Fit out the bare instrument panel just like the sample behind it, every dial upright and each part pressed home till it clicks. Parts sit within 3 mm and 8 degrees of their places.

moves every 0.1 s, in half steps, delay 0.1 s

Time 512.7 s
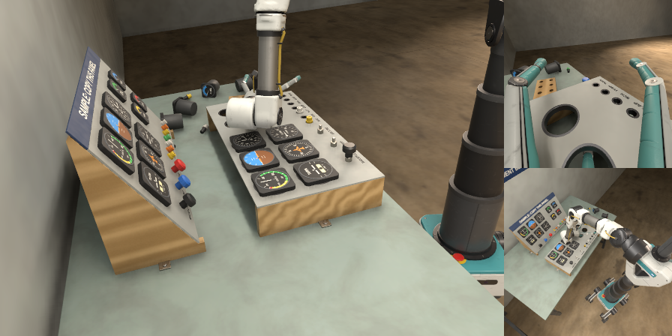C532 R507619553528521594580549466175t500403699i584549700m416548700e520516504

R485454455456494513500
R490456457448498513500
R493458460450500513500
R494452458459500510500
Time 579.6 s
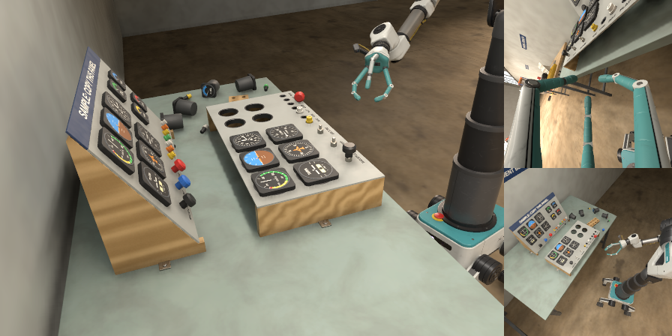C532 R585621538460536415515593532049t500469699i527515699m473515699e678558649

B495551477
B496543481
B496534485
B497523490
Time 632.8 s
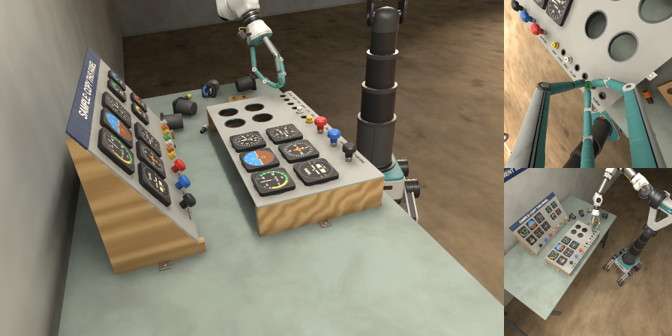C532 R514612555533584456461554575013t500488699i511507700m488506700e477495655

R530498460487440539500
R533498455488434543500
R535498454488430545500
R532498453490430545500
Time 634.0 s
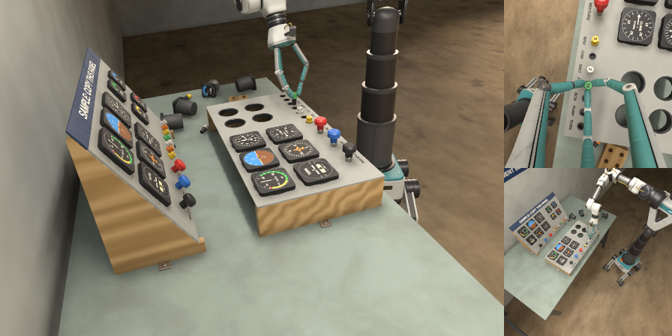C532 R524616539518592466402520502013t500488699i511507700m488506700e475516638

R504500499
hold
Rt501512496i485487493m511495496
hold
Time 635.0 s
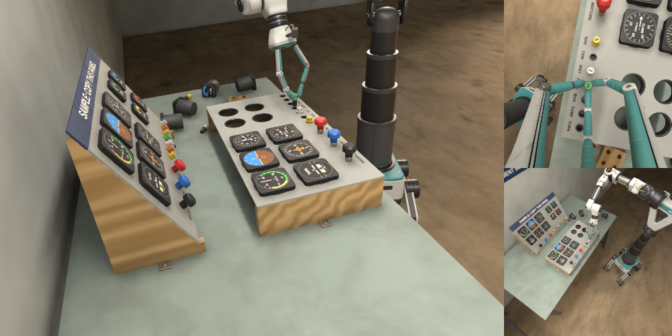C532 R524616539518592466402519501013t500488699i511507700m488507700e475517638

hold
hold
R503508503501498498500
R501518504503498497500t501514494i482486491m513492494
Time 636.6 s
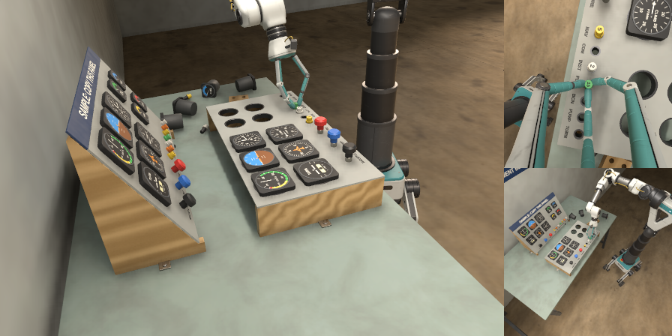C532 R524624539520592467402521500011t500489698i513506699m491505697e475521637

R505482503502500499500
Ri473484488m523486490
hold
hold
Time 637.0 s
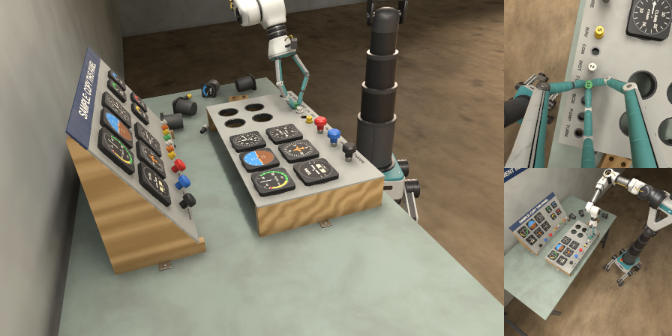C532 R524623539520593468402521501011t500489698i512507700m491506697e475520637

hold
hold
R507492502t500510497i486491495m511493496
R507494502t500499500i501500500m501500500
Ri501500500m499500500
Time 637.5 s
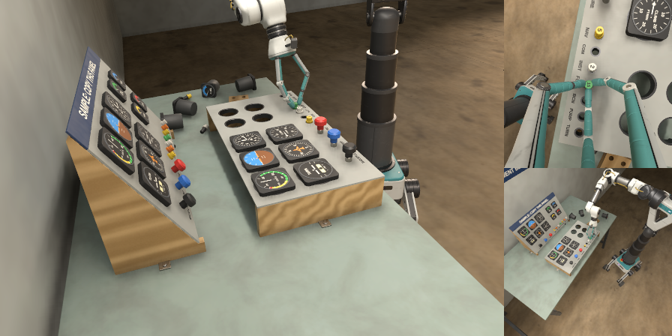C532 R524623539520593468402521501012t500488699i513508701m491507698e475520637

R503490503t500500499i499499500m501499500
R489474512501506498500t500499500i499499499m500499499
R471458521503512497500t500499500i499499499
R447456532507522494500t500496501i503501499m497502500
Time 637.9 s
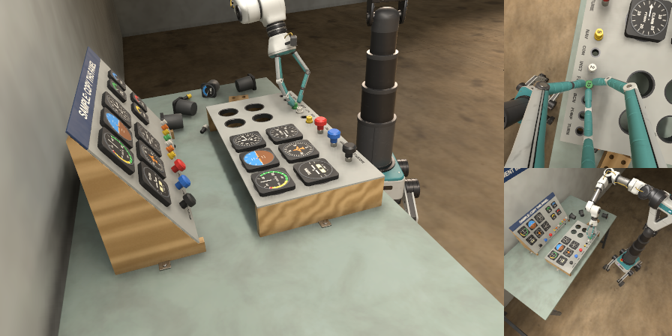C532 R523620540520593468403522503013t500487698i513508700m491506697e475517638

R432466539510532491500m496502501
R417478545513548488500t500493501i505503500m493504502e502432541
R408484548514562485500t500496501i502501500m495502502e504436543
R408488550518572484500t500494501i504502500m494503501
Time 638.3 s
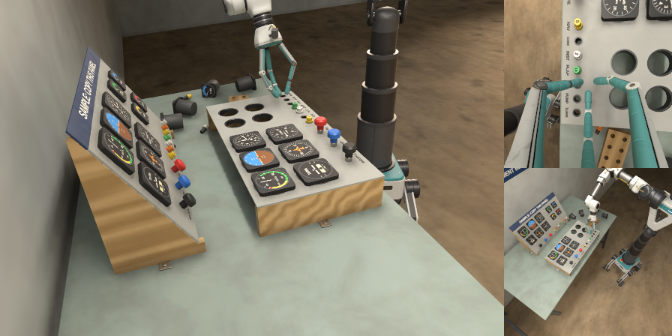C532 R510616547518593470407527527026t500480699i518510700m484510699e475506645

R412490549518576484500t500497500i501501499m497501500
R419494545518578484500t500495500i504502500m495503500
R426494540518576484500t500498500i501501500m498501500
R437496535517568487500t500496500i503502500m496502500
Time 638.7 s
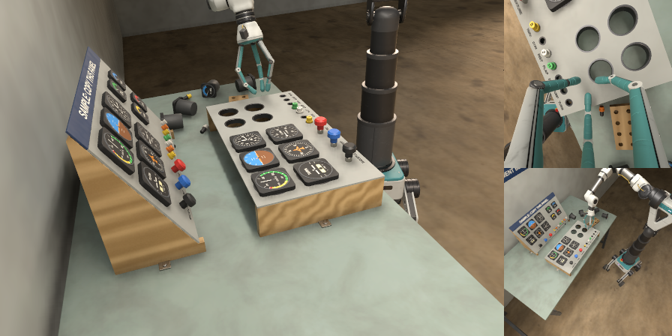C532 R496615554515595472431530566036t500475700i521512700m479512699e476498650

R446496530515560487500t500498500m498501500
R448496530514560490500t500496500i503502500m497502500
R444496531515564487500t500498500
R439496533515572487500t500497500i503502500m497502500
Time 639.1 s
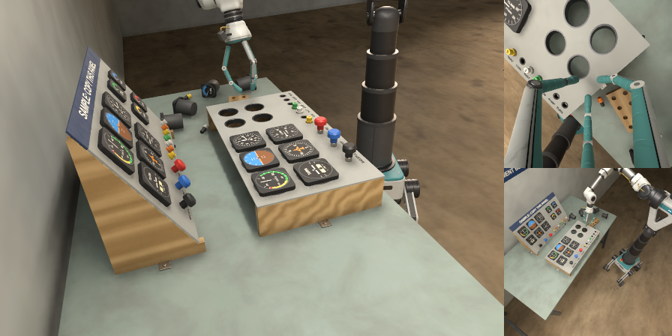C532 R486615559512596476460527588043t500471700i524514700m476514700e476494651

R434496536517576487500
R432496537515580487500t500496500i504502500m496502500
R430496537515580487500t500498500i502501500m498501500
R430496537516580489500t500496500i504502500m496502500
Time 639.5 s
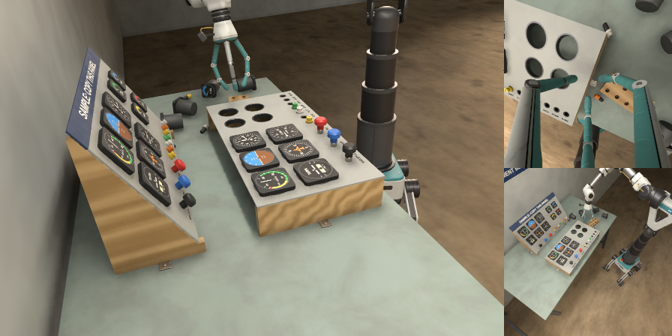C532 R474615565510597480503520598052t500468700i528516700m472516700e477491652

R430496539516580489500t500498500i502501500m498501500
R430496537514582492500t500496500i504502500m496502500
R430496537514582492500t500498500i502501500m498501500
R434496536512580492500t500496500i504502500m496502500
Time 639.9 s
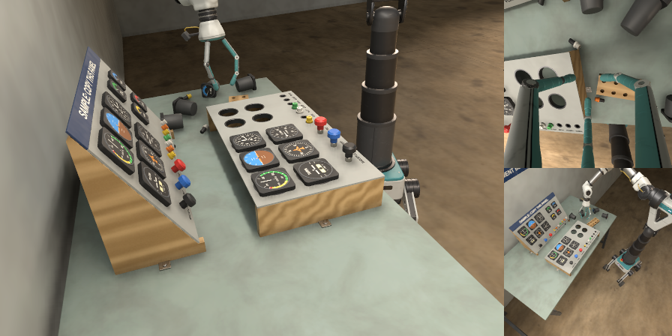C532 R462615571508598484548511587060t500464700i531518700m469518700e478488652

R435496536513576494500t500498500i502501500m498501500
R443496531511568495500t500497500i503502500m497502500
R448496528510562497500t500498500
R448498528510562497500t500496500i503502500m497502500
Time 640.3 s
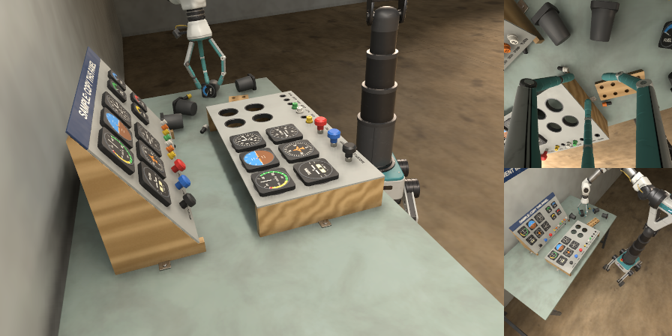C532 R452615577506599488578503562067t500460700i534520700m465520699e478487651

R443498531512568497500t500498500i502501500
R434500536512574497500t500496500i503502500m497502500
R426504540512580497500t500498500
R419508543512582497500t500496500i504502500m496502500
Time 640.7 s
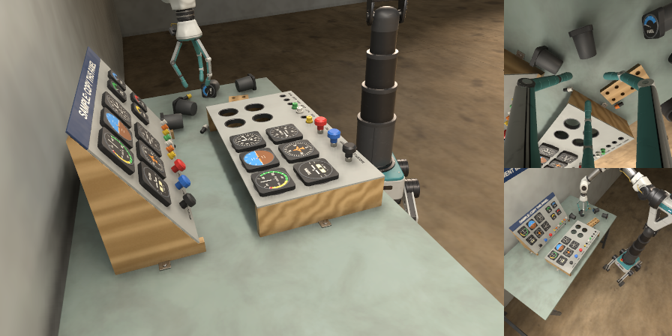C532 R441615582504600492596498526074t500456700i538522700m462522699e478487649

R413514544512582497500t500498500i502501500m498501500
R406528549512578497500t500496500i503502500m497502500
R403542552510572499500
R415554546508556500500t500497500i503501500m497501500
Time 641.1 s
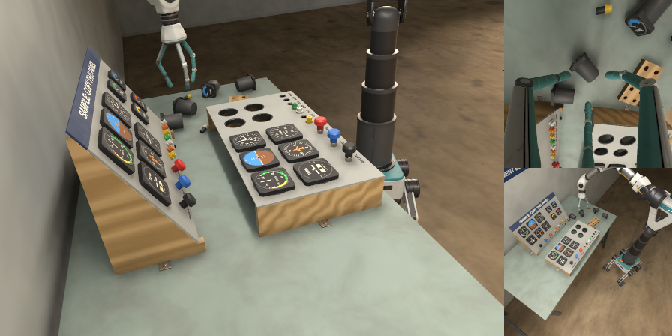C532 R426620590504600497598495482082t500452700i541524700m459524699e476495645

R438556537505540503500
R463544523503524503500
R483526513
R494510508
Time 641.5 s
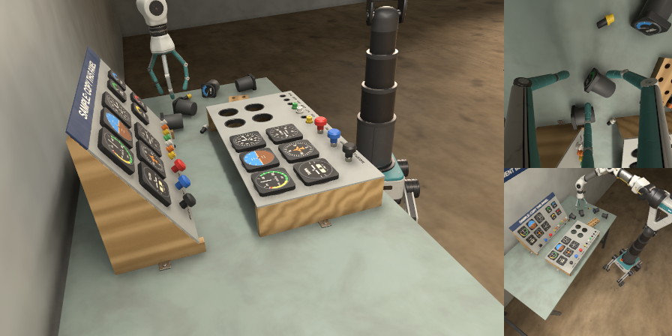C532 R417628594503600498593496464085t500451700i542524700m457524699e475505643

hold
R501498504500500500500
hold
hold
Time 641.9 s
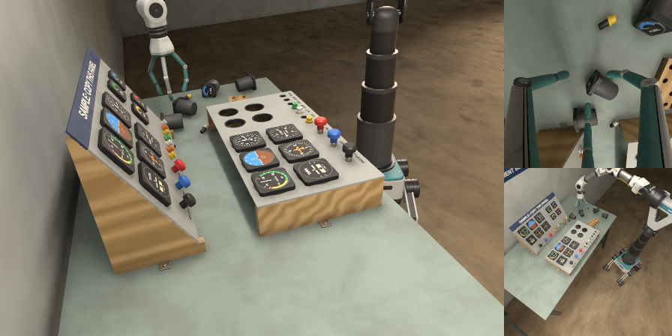C532 R416628595503600499593496463085t500451700i542524700m457524699e475505643

hold
R503516503500502500500
R502538506500506500500
R504556505
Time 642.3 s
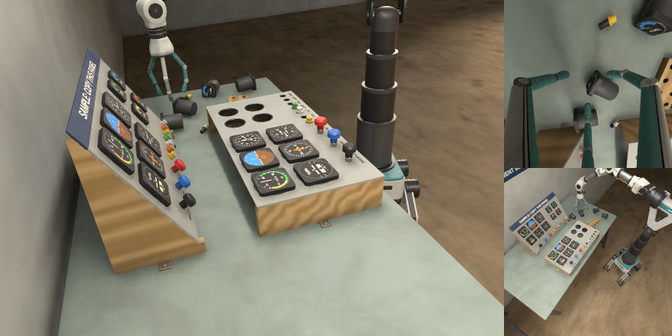C532 R416631595504600499593496462085t500451700i542524700m457524699e475508643

R503556503t500503500i497499500m503499500
R504542501t500508500i493496500m508496500
Rt500512500i489494500m511494500
R503506503t500512500i490494500m510494500
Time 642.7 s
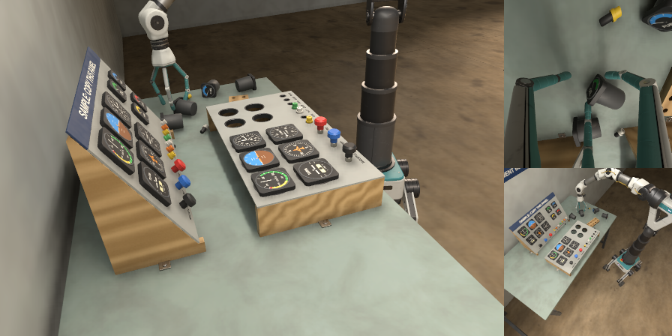C532 R416639595504600499592496461069t500459700i536520700m464520700e475515642

R505500503t500501500i498499500m502499500
Rt500505498i489494498m511494498
Rt500514496i478488494m523488494
Rt500522494i469483490m531483490
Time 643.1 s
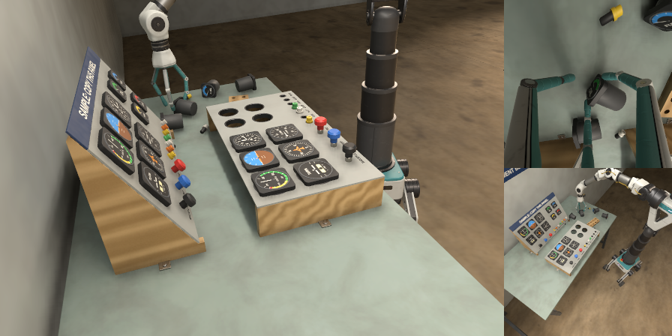C532 R416639595504600499592496461056t500470698i533515699m467515699e475516642

R502496501501500504500t500515496
R510486499507500517500t500505498i471491492m529491492
R522476496513500531500t500485506i496504502m505504502
R535464492520500546500i495505502
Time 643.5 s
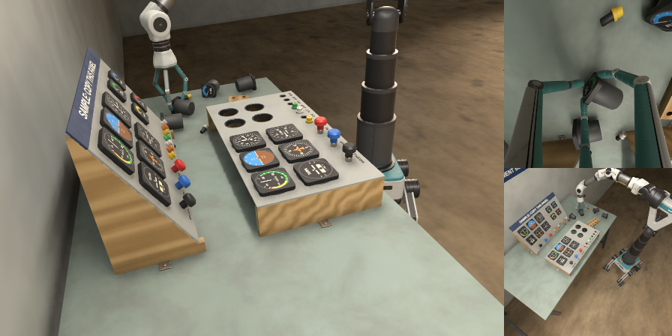C532 R417639595497600502592504461047t500480696i534509698m467509698e474511643

R544460487524500553500i493506502m507505502
R549460481526498559500i490505500m510504500
R548464480527498563500i488505500m512504500
R547466476527498565500i487503499m513503499
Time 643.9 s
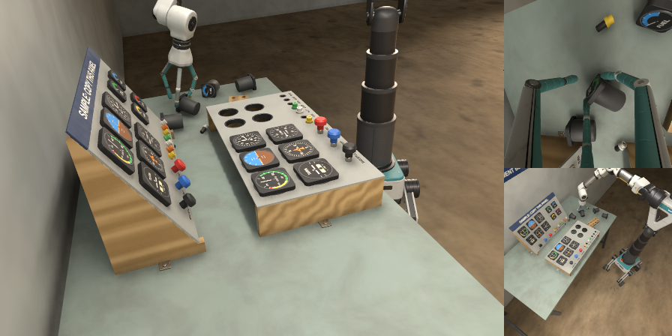C532 R423633594467593516586536465058t500469700i534519701m466517701e475502641

R547470474527500569500i486500498m514501498
R545474474524500568500i484497497m515498497
R545480474523500564500i483496497m516497497
R547482476517500551500i482496496m518496496
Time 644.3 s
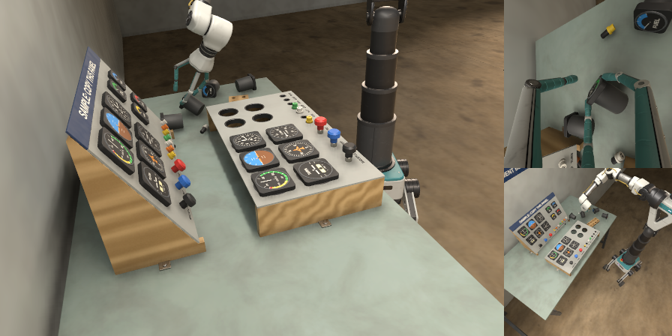C532 R428628590437573527567569473059t500469700i533520701m466520701e475517640

R553486474513502536500i481495496m519495496
R556492477i480495495m520495495
R558500479t500497500i481496495m519495495
R547504484501500504500t500492500i485499496m515498496
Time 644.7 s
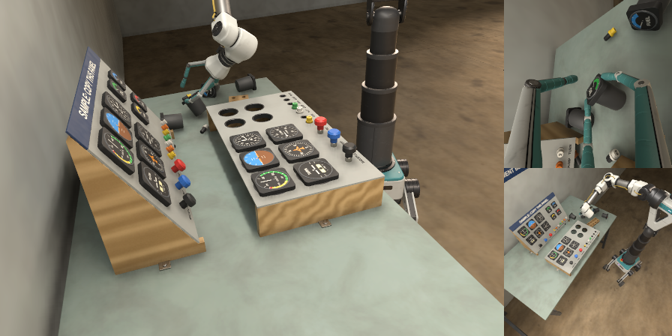C532 R436626586427561531556580476058t500469700i533517700m467518700e477531638

Rt500487499i491503496m510502496
Rt500486500i495506497m505506497
R504500501i496507498m504507498
Ri497506499m502506499
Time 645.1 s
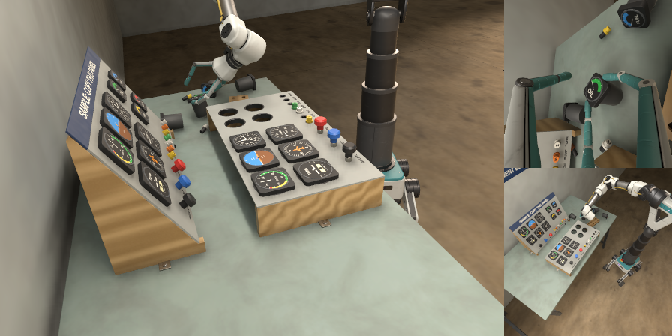C532 R440627585426560531555580476073t500452700i534522697m466522698e477534637

Ri499505500m501504500
Ri500503501m500503501
Ri501501501m499502501
Ri502500501m498500501
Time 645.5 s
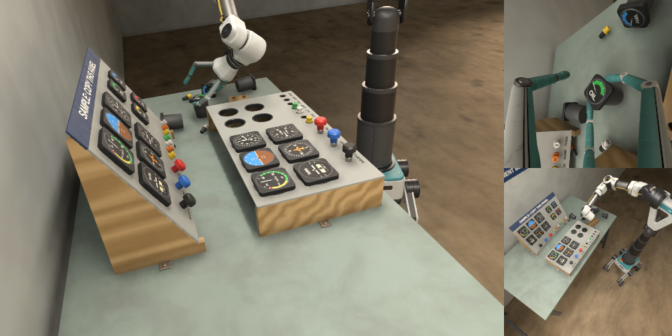C532 R440627585427560531555580476079t500452700i535527698m464527698e478535637

Ri504498501m497499501
R502496501i505498501m495498501
R504494501i504498501m496498501
R512476499499498498500
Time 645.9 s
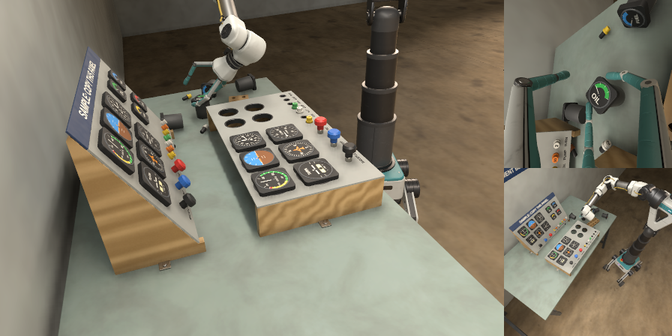C532 R440627585427560531555580477082t500452700i541524699m460525699e477534637

R521448494500494492500
R519408494503488480500
R514374498504482470500
R504350501505478461500
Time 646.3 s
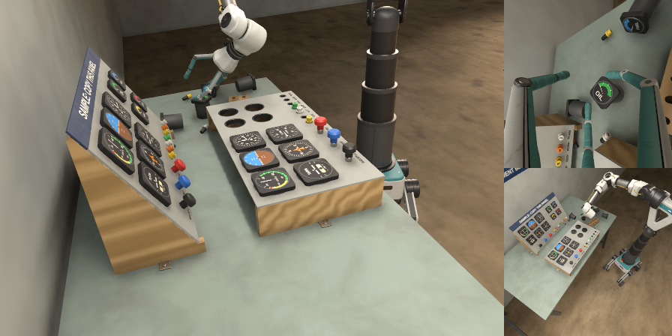C532 R442616584430566528563575481083t500452700i542524700m459524700e475521639

R501340504504476455500m499500500
R501336502505476453500
R499336502503476453500e542316552
R497350503502476458500
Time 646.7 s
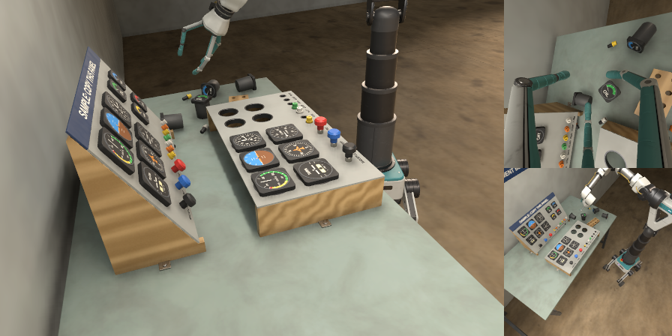C532 R443592584445580522581558493084t500452700i542524700m458524700e478485644

R493370504501480462500
R489420505501482468500
R485478505500482471500
R485542506498478471500
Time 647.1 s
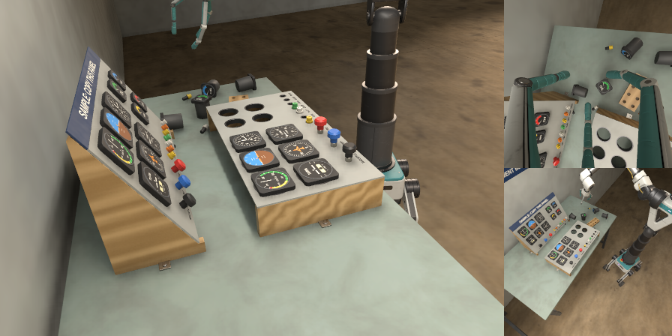C532 R442577584459590517591541503084t500452700i542524700m458524700e483473652

R487592506495474468500i501500500
R490624507492470465500t500499500
R492640507491468463500
R493646506491468463500
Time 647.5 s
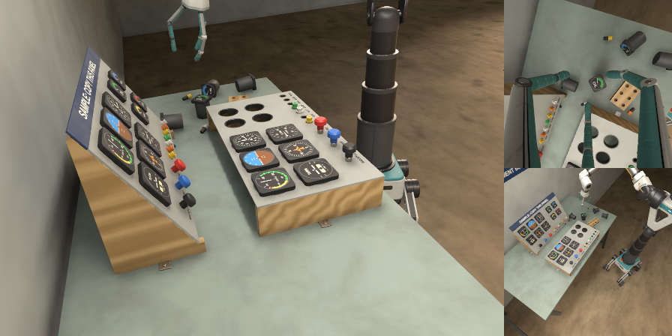C532 R441595584475596509596523517084t500451700i542524700m458524700e480482654

R493648504491468463500
R495634504490470465500
R495612504492474471500
R497578503494482481500
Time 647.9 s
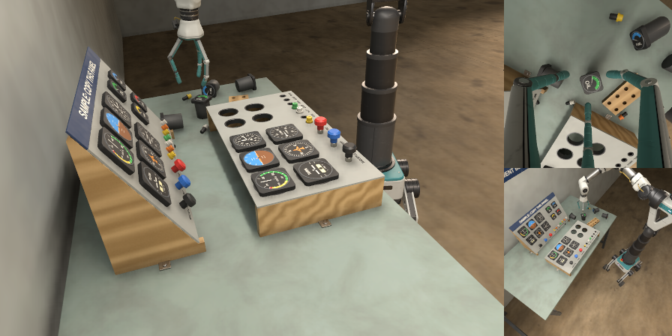C532 R440618584495600502595504532085t500451700i542524700m458524700e476495651

R501544502497488488500
R502520501
hold
hold
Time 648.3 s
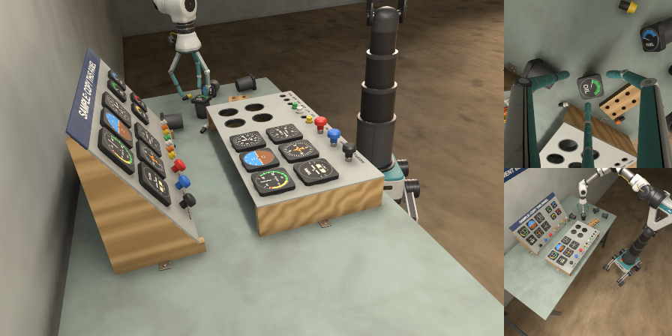C532 R440624584500600501593500537085t500451700i542524700m458524700e476499650

hold
hold
R516496497498504501500
R527498494498506501500
R527514494500506500500
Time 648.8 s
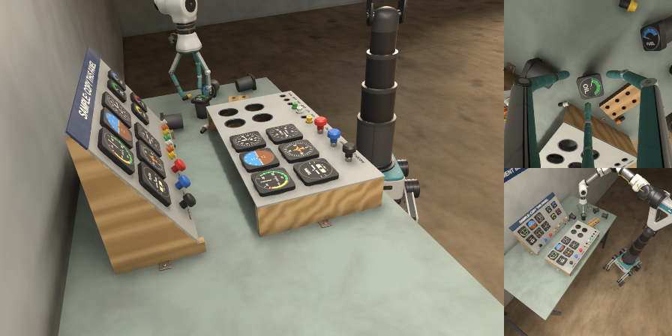C532 R442624583500600500593500536085t500451700i542524700m458524700e476499650

R520532496t500503500i497499500m502499500
R510536499t500508500i493496500m507496500
R502524501t500512500i490494500m510494500
R502510501t500512500i490494500m510494500
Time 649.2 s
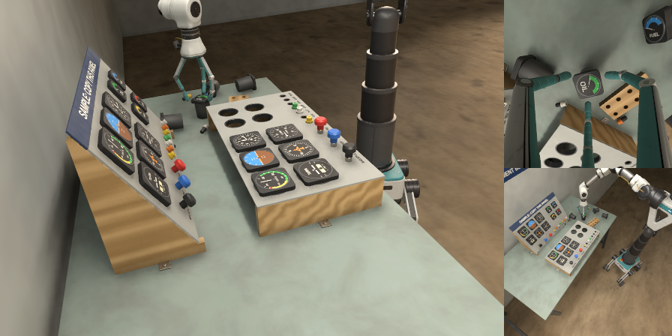C532 R444629583500600500594500534069t500459700i536520700m464521700e475502648

Rt500501500i489494500m511494500
Rt500504499i494496499m506496499
Rt500515496i483490495m518489495
Rt500526494i471484491m529483491
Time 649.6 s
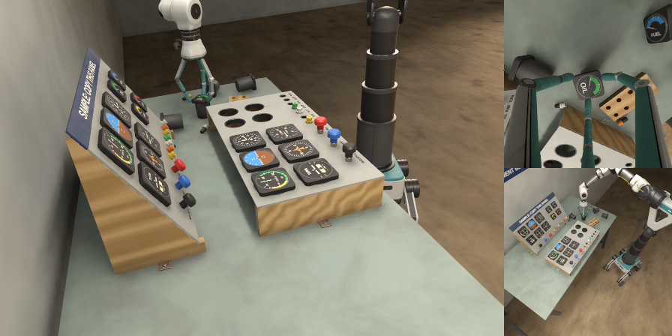C532 R444630583500600500594500535062t500462699i532518700m468519700e475502648

R504492501t500527493i468482489m532481489
R512464499500492500500m531480490
R522432496500484500500t500525494i469480490
R535408492498468501500m531479489
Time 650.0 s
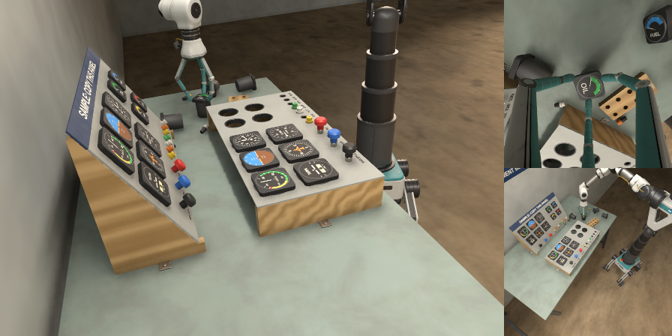C532 R445626582500600500593500538061t500463699i531519699m469520700e475500649

R553400489500454500500e510458528
R567398480500438500500
R576400476500428500500
R577404465500420500500
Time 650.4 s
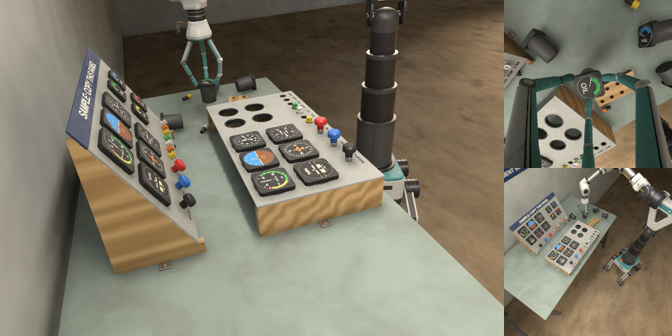C532 R454610579499600500577501564061t500463699i531519699m469520700e478491654

R576416459501418498500
R571432450501420498500m530478489
R563450444501424498500
R553468445500432500500
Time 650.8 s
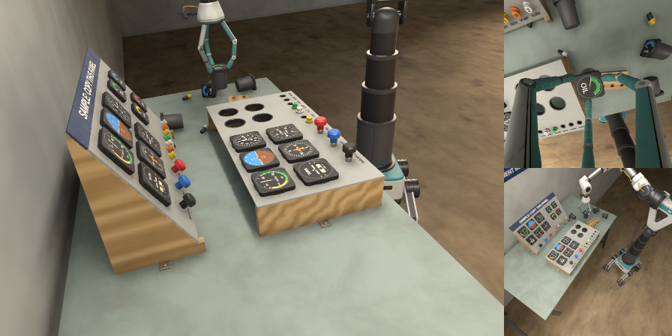C532 R466599572500600500541500591061t500463699i531519699m468519700e478491654

R542482446500440500500
R539490443500442500500
R539494434500438500500
R544496424500430500500
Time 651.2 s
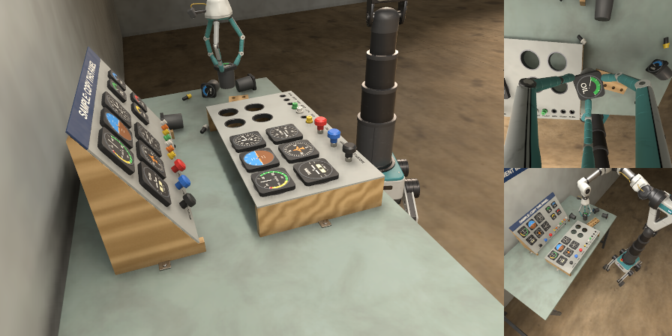C532 R472597562500600500508500600061t500463699i531519699m468519700e476499648

R549496419500426500500i470479489
R549496419500426500500
R546496422500428500500
R540496432500436500500e507574438
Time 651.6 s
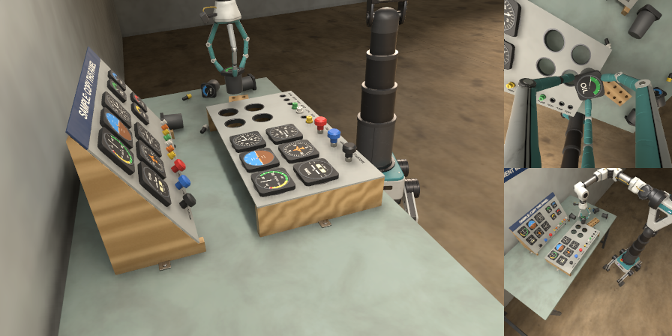C532 R479597549500600500467500594061t500462699i531518699m468519699e475515638

R534496440500444500500
R531498435498442501500
R527504423498436501500
R509514404498430501500
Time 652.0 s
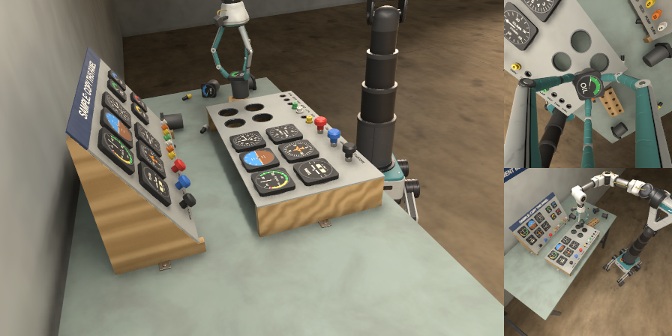C532 R484597538500600500437500578061t500462699i531518699m468519699e477525627

R489526393500430500500
R474536403500442500500
R472542427500458500500
R477534459499476502500i471479490m530478490
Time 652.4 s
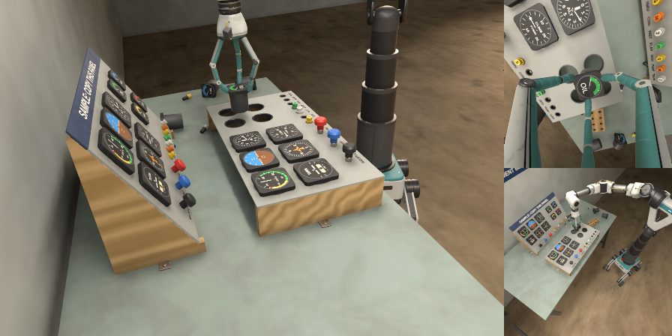C532 R481603522501600501415500552061t500462699i531518699m468519699e483535611

R487520479499488502500
hold
R499500498
hold
